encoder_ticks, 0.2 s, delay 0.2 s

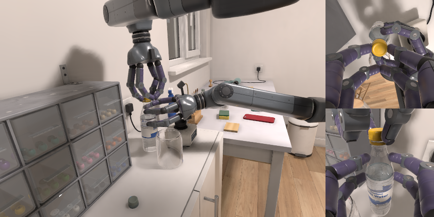R joints 3 3 -20 103 32 -25 63, 757 -3 154, 83 54 -14, 54 -84 0, 32, tips 22 -26 174, 22 25 174, -22 35 175, -22 -36 175. L joints 85 9 -79 43 -101 97 -81, 740 7 228, -7 3 -100, -40 -92 0, 25, tips 22 21 176, 22 -23 175, -22 -7 172, -22 8 171. Torso joints 691. Camera 408 547 390, 44 -84 -32, -89 -44 -7
2079,2084,1816,3218,2409,1761,2763,32,22,-26,174,22,25,174,-22,35,175,-22,-36,175,3011,2152,1153,2534,904,3155,1127,25,22,21,176,22,-23,175,-22,-7,172,-22,8,171,691

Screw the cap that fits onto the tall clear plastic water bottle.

2078,2086,1815,3220,2412,1763,2762,17,22,-9,167,22,2,166,-22,1,163,-22,-3,164,3024,2155,1128,2536,899,3149,748,10,22,5,170,22,1,166,-22,3,167,-22,-2,167,691
